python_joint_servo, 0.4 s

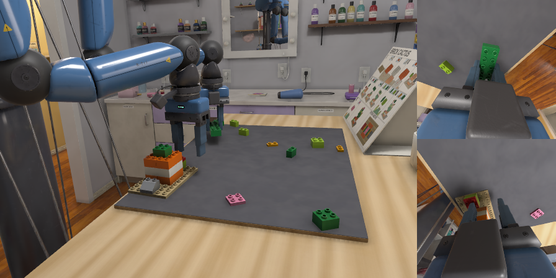R joints -47 0 99 0 -100 -26, 311 43 72, 0 0 -100, 96 -29 0, 50. L joints 18 -13 110 -1 -97 -91, 326 303 59, 0 1 -100, -96 -29 0, 30. Torso joints 832. Base. Camera 497 -671 321, -18 94 -29, 98 18 -5
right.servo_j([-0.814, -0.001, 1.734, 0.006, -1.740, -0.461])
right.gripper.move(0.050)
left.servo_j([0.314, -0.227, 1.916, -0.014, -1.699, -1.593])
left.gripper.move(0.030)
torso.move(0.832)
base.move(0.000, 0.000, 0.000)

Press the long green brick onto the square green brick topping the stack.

right.servo_j([-0.588, 0.124, 1.574, 0.008, -1.705, -0.450])
left.servo_j([-0.022, -0.318, 2.100, -0.002, -1.794, -1.415])
left.gripper.move(0.000)
